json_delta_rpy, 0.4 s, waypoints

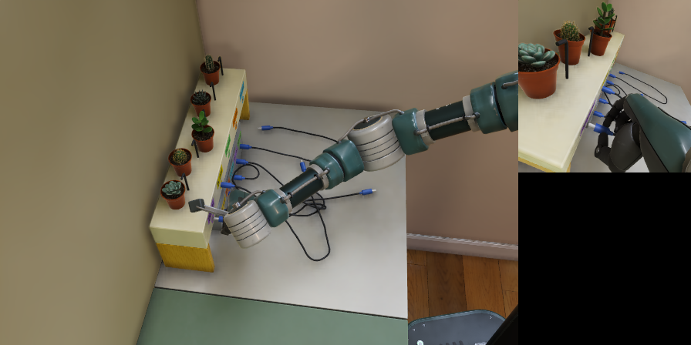R 670 -236 127, 34 -12 -93, -33 -94 1, 2, tips 18 34 106, 19 57 108, 7 45 64, -10 43 56, -22 42 51. Base. Camera 633 421 1134, -4 -61 -79, -99 14 -5

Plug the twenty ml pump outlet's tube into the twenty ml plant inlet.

{"arm": {"position": {"x": 9.5, "y": -3.7, "z": 0.1}, "rotation": {"roll": 0.2, "pitch": 0.1, "yaw": -0.4}, "grip": 0.00, "thumb": {"thumb_x": 0.8, "thumb_y": 3.3, "thumb_z": -1.3}, "index": {"index_x": 0.5, "index_y": -5.1, "index_z": -2.5}, "middle": {"middle_x": 0.0, "middle_y": -0.4, "middle_z": -0.6}, "ring": {"ring_x": -0.1, "ring_y": -0.3, "ring_z": 0.0}, "little": {"little_x": 0.6, "little_y": -0.7, "little_z": 0.3}}, "base": {"forward": 0.1, "left": 0.0, "turn_left": 0.0}}
